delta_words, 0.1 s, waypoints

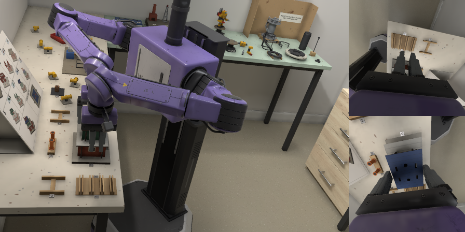R -140 734 1071, 0 100 0, 98 0 20, 84. L -98 680 860, 0 100 0, -98 0 -20, 15. Base. Camera 863, 10 53 84, 98 -19 0

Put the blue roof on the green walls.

R left 6 down 4 near 2 cw 1 L right 1 ccw 1 B500500500
